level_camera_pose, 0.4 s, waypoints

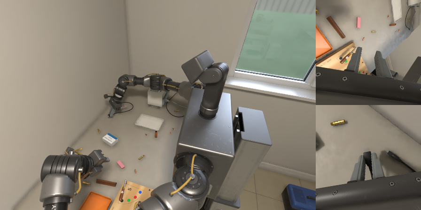R -330 883 1026, -40 88 -26, -54 0 84, 15. L -214 666 454, 24 76 60, 71 -56 42, 30. Base. Camera 939, 2 61 79, 100 -3 0
R418721506460588474446500584015 L446666364524576560571444542030 B500500500

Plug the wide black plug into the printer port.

R439695524451579464435493575000 L447666364524577560572444542030
